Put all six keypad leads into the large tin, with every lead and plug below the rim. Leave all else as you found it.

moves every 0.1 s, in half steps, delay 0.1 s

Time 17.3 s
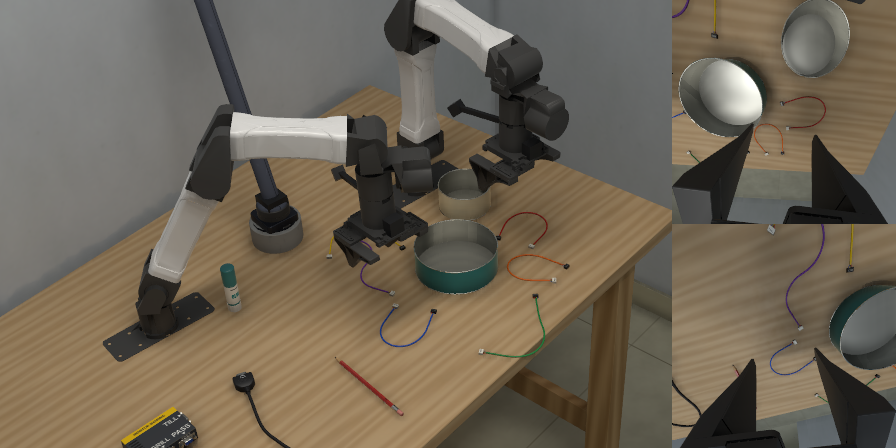C537 R486805623500600500580500560075 L547800663500600500580500560075

hold
R493500496500498500500
R481500486500494500500
R459498471500488500500
R437498454502482501500
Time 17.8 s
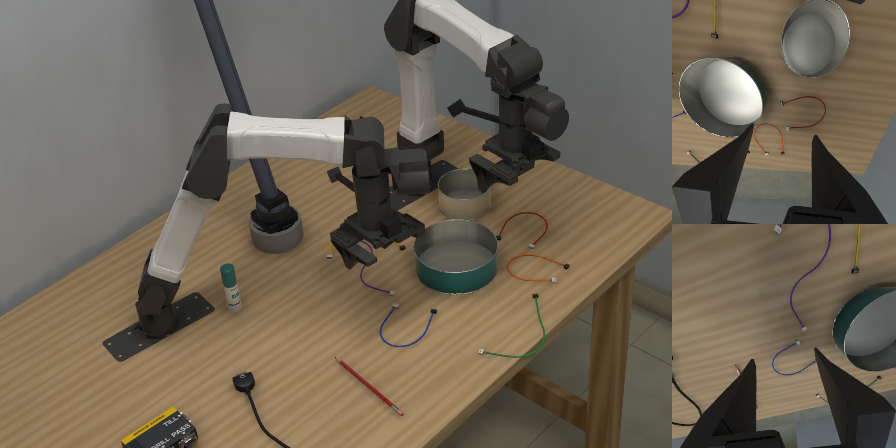C537 R483805620500600500577500563075 L547800663500600500580500560075

R418496440502476501500
R408496432502474499500 L500500500500500500495
R404496431502472499500 L505506504500498500500
R402496431502472499500 L512514510500494500485
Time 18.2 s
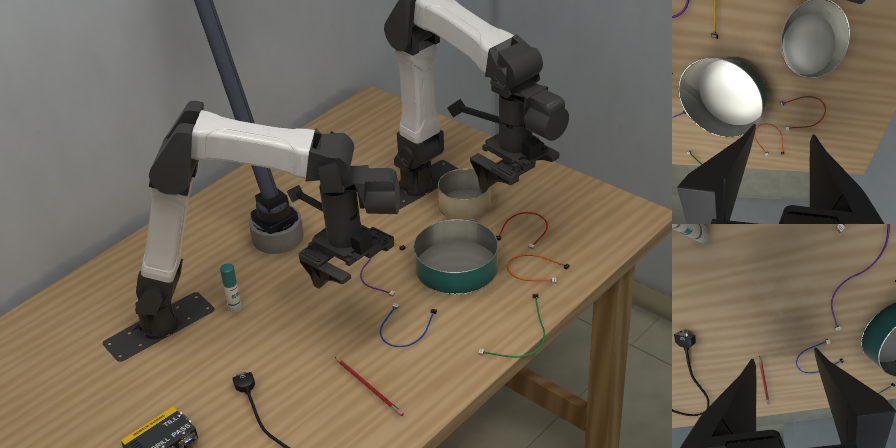C537 R466804608500600501566499575075 L547800663500600500579500561070

R402498429502472501500 L525532520500488500500
R401498428502470501500 L543550532500480500483
R401498428502470499500 L556566542502474501500
R401498428502470499500 L565576549502470499490
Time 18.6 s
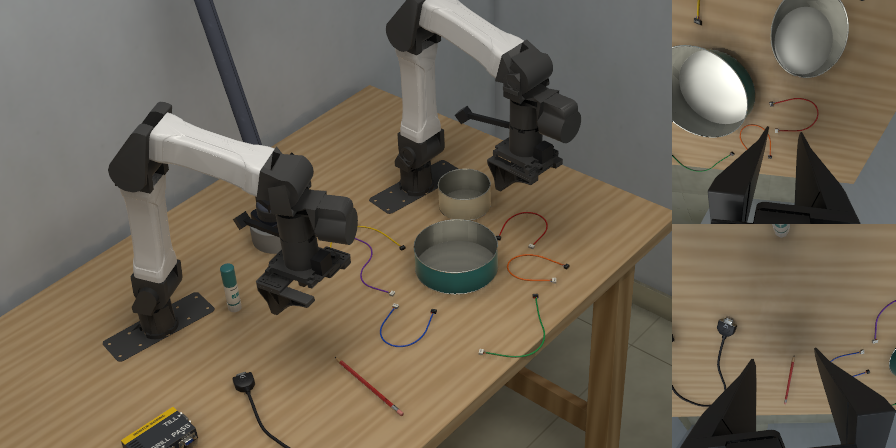C537 R448804594500600502551498586075 L554808669500600501572500569038

R404498431502472499500 L562574550502470499500
R408496437502474499500 L553564545500474500500
R424496448502478499500 L536546532500482500500
R444498464502484499500 L521528519500490500500
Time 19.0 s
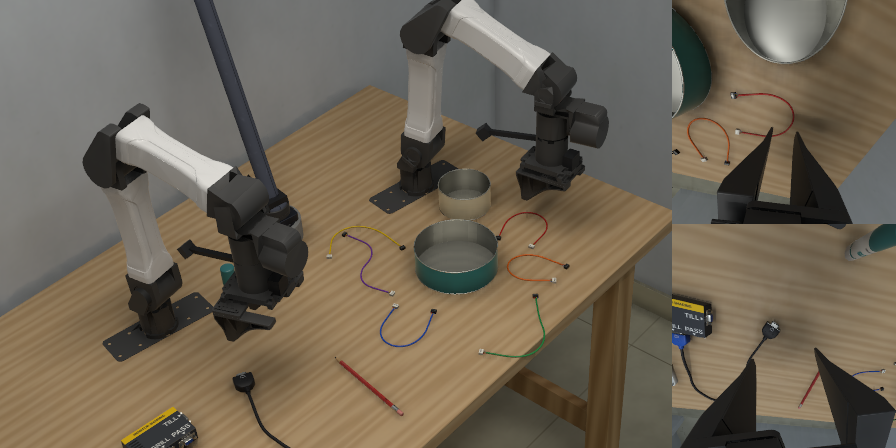C537 R431804582500600503536497593075 L564820677500600501559499581028

R467500479502490501500 L510514509
R484500491 L505506504502498501497
L502502501502500501497
L502500501500500500500
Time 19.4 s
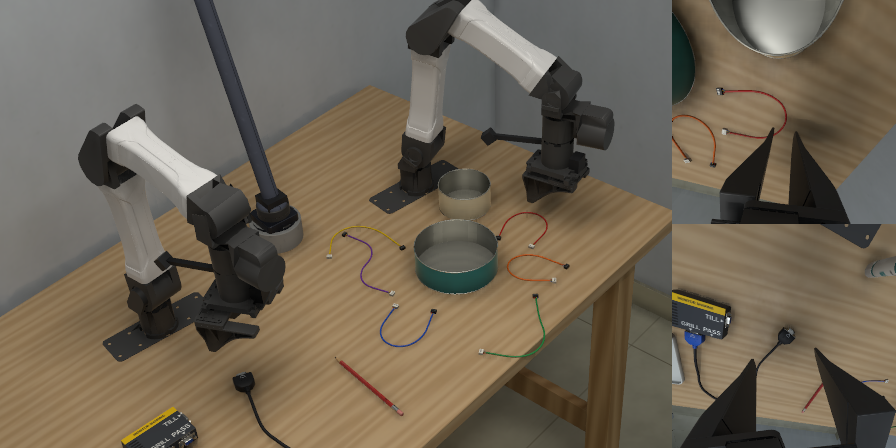C537 R427804579500600504532497595075 L566822678500600502557499582025

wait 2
L499516502500494500500
L499532502500488500500
L499542502501486498500
L500544500501486498500
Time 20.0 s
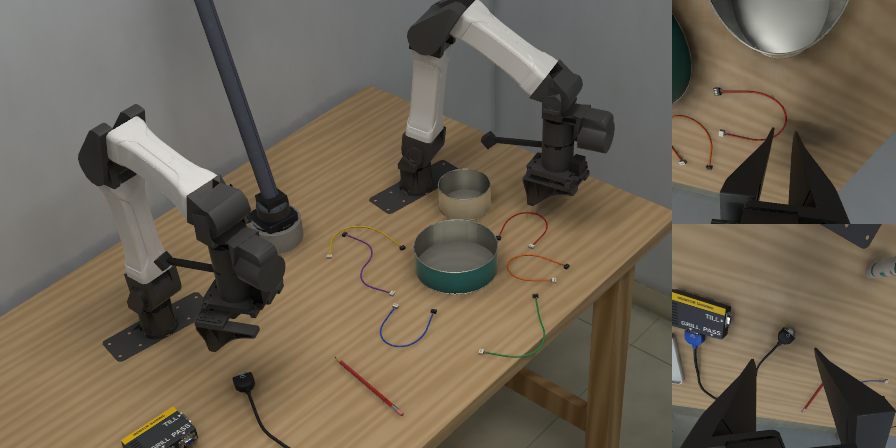C537 R427804579500600504532497595075 L566826678500600502554499584025

L500536500
L500526500
L499516502500498500500
L502510501500498500475
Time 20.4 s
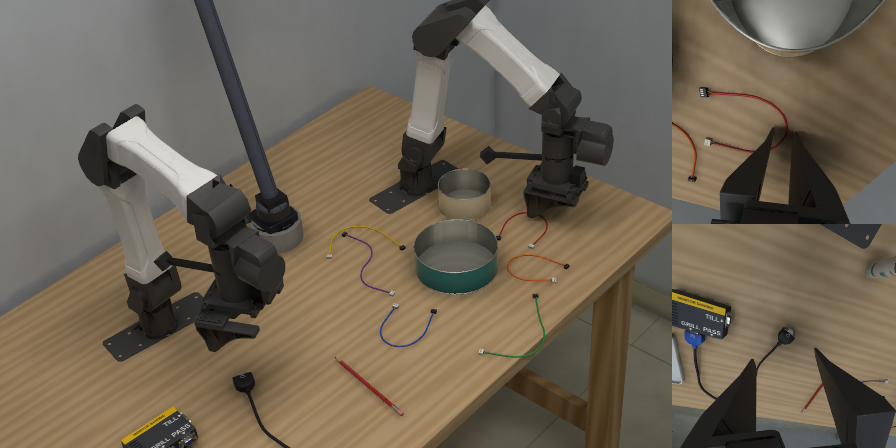C537 R427804579500600504532497595075 L566832678501600502550498587025

L500508500
hold
hold
L502508501
hold
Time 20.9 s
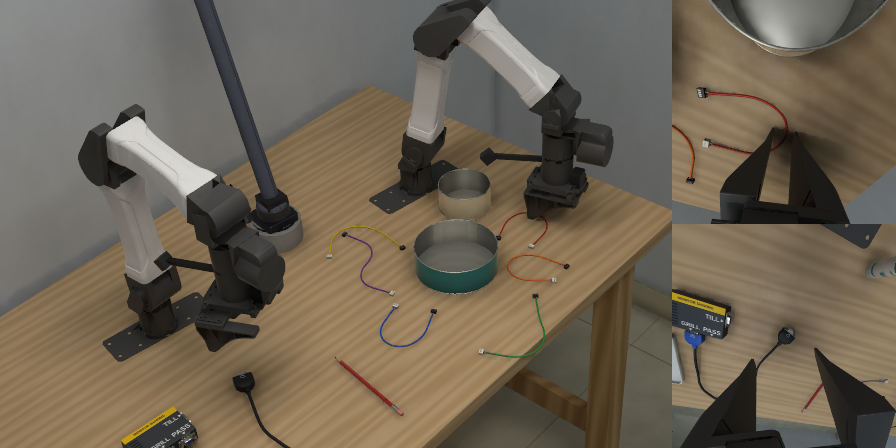C537 R427804579500600504532497595075 L566832678501600502549498587006

L500508500
hold
hold
hold
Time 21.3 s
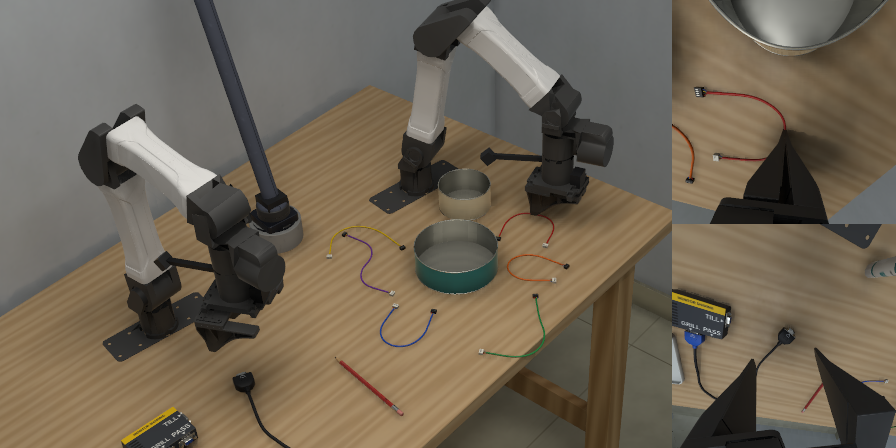C537 R427804579500600504532497595075 L566832678501600501549498587000

hold
L500500500500498500500
L498490499500496500500
L494472498498494499500
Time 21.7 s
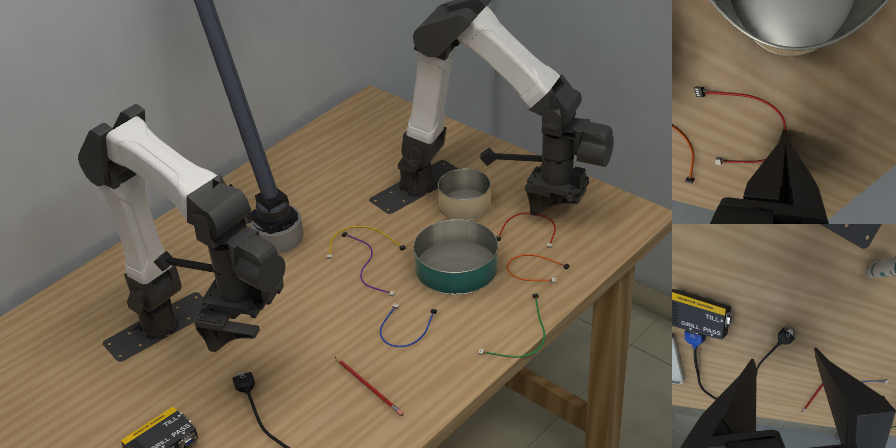C537 R427804579500600504532497595075 L565831678500600502549499587000

L492452493496492499500
L486432485494490498500
L479418481494488498500
L470408474492486498500
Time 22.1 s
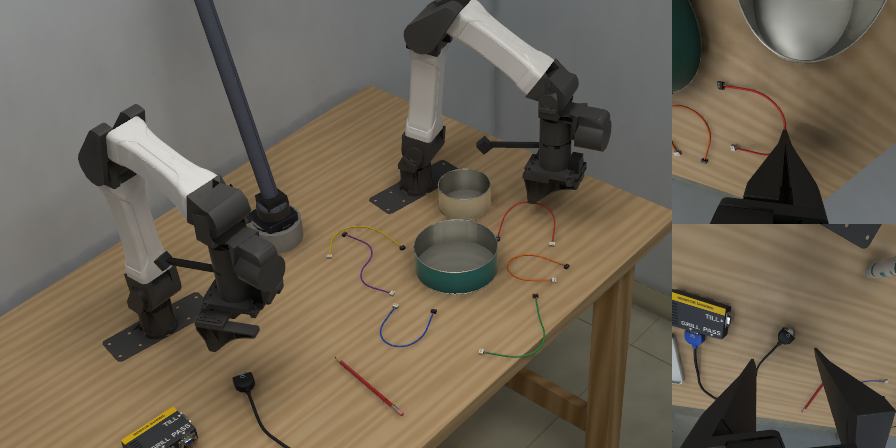C537 R427804579500600504532497595075 L563820676501600499543501590000

L463400470490482497500
L455400463490482497500
L448406459490482499500
L439418454490482499500
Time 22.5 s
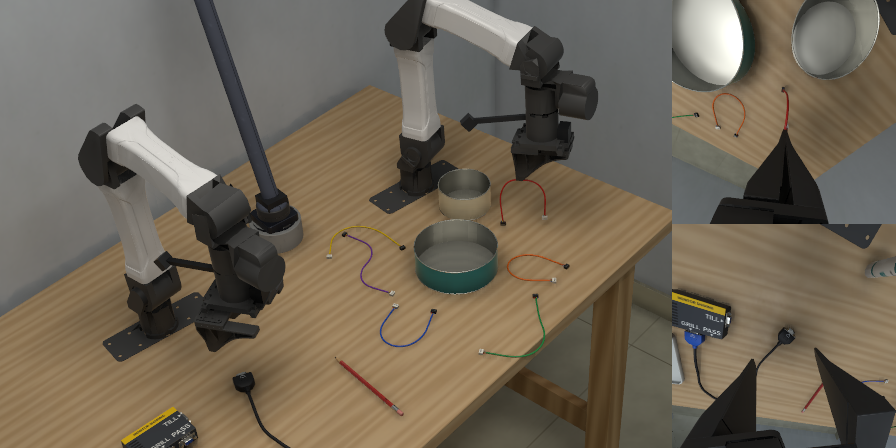C537 R427804579500600504532497595075 L555802669504600493533506594000

L434432449490482499500
L426450442492482500500
L421466436493482502500
L420480434495482503500
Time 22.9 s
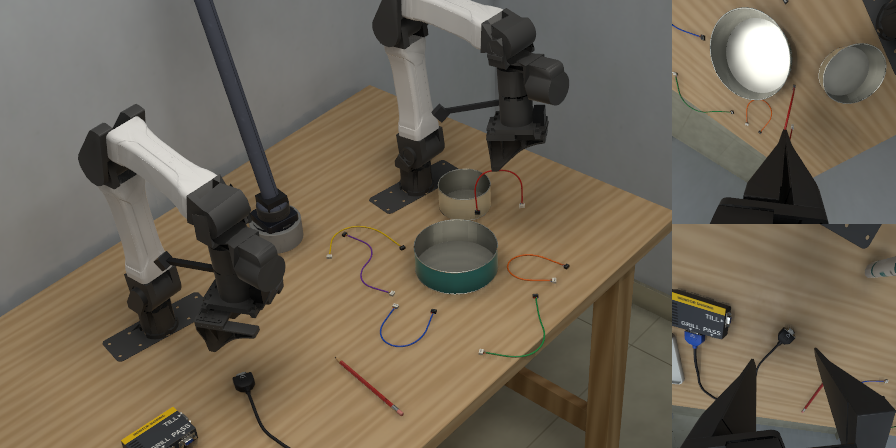C537 R427804579500600504532497595075 L542792658505599487522511597000

L425490438495484503500
L434498449496488501500
L444500456496490501500
L461500469498492501500
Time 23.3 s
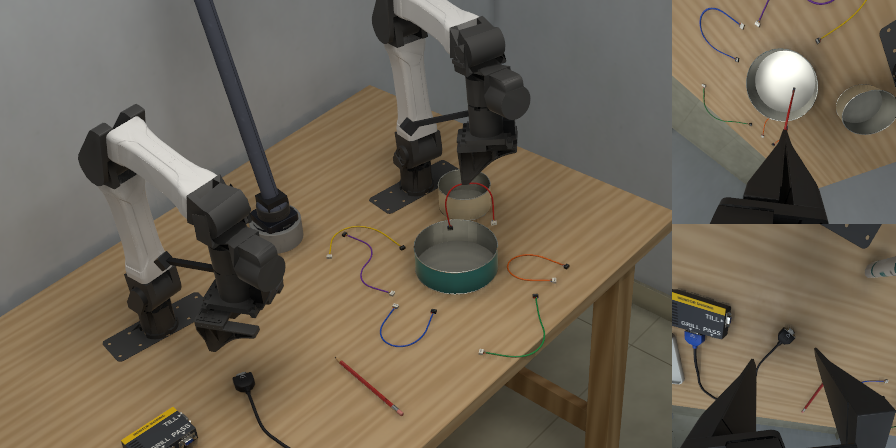C537 R427804579500600504532497595075 L529790648505599484513515598000

L475500480
hold
L495500494
hold
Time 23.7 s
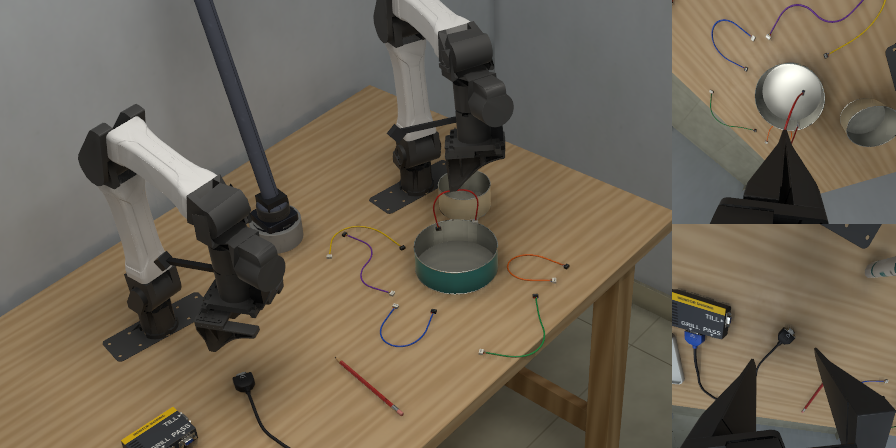C537 R427804579500600504532497595075 L526790645505599484512515598000

hold
hold
hold
hold
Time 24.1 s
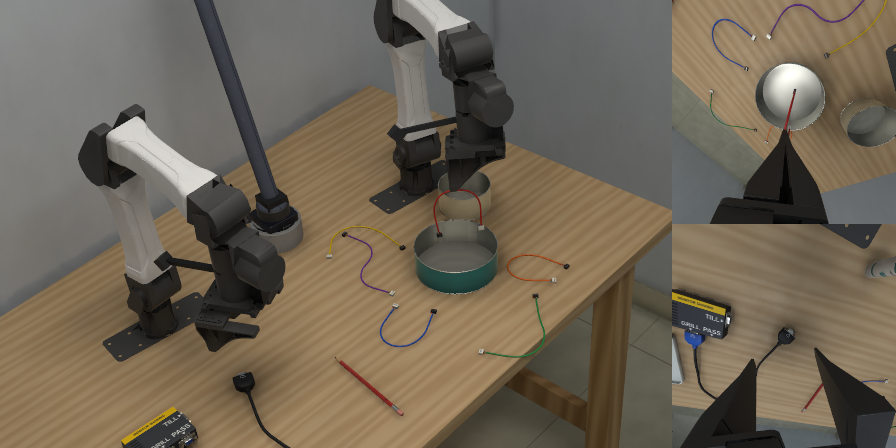C537 R427804579500600504532497595075 L526790645505599484512515598000

hold
hold
L494516498
L488534498
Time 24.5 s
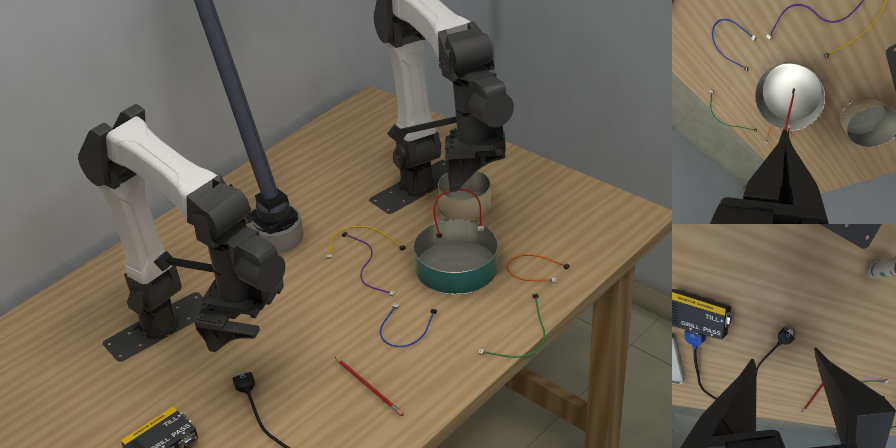C537 R427804579500600504532497595075 L525791645505599484512515598000

L480564498504498501500
L477590501508498502500
L481608509512500502500
L488614517516500503500
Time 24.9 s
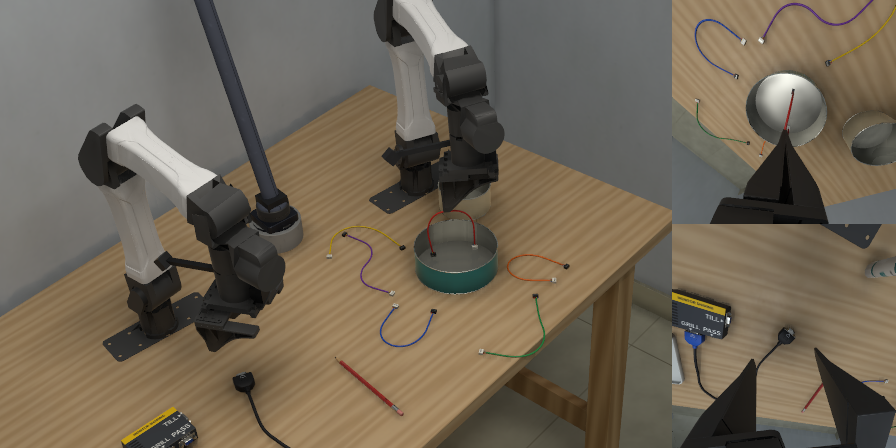C537 R427804579500600504532497595075 L522806645504599488511511599000

L496614522518500503500
L499604523518500503500
L499580516513500504500
L499554510508500502531
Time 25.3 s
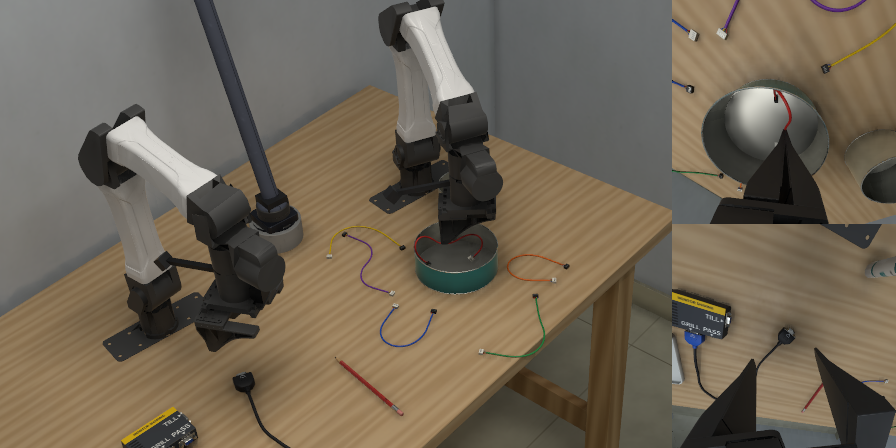C537 R427804579500600504532497595075 L521826649501600499511501599000

L501526504
hold
hold
L499500502
